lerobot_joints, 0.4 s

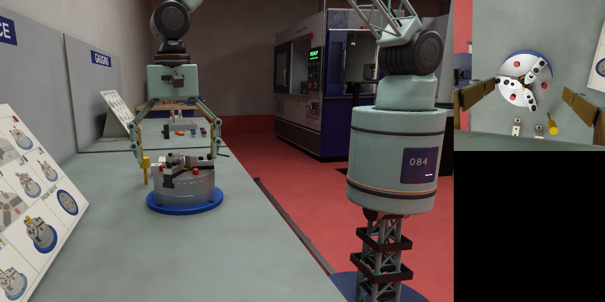R joints 78 45 102 0 34 -79, 188 -764 109, 0 1 -100, 1 -100 -1, 176. Torso joints 219. Camera 978 -755 307, -96 15 -22, 15 99 -1
{"j1.pos": 78.4, "j2.pos": 44.9, "j3.pos": 102.0, "j4.pos": 0.4, "j5.pos": 33.8, "j6.pos": -79.4, "grip.pos": 100, "t1.pos": 219.1}

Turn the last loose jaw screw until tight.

{"j1.pos": 77.1, "j2.pos": 44.7, "j3.pos": 102.4, "j4.pos": 0.0, "j5.pos": 32.9, "j6.pos": -77.0, "grip.pos": 100, "t1.pos": 219.1}
